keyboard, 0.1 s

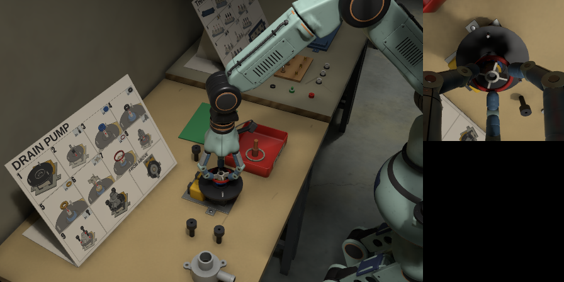R 29 874 893, 0 100 0, -1 0 -100, 42, tips 0 -29 146, 26 14 146, -26 14 146. Base. Camera 976, 0 65 76, 100 -1 0

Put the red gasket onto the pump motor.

> f3 x15
